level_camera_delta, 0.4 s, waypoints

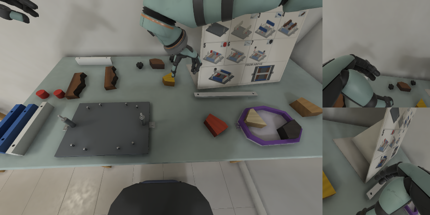R 86 257 336, 1 100 0, 95 0 32, 68, tips 13 -1 104, 18 80 105, 3 80 105. L -248 66 257, 76 57 30, 36 0 -93, 45, tips 13 -10 104, 17 -68 105, 3 -69 105. Base. Camera 366, 1 82 57, 100 -1 0

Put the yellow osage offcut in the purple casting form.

R504500499500500500501t500499500i500500500m500500500 L504498498500500500499t500500500i500500500m500500500 B508516515
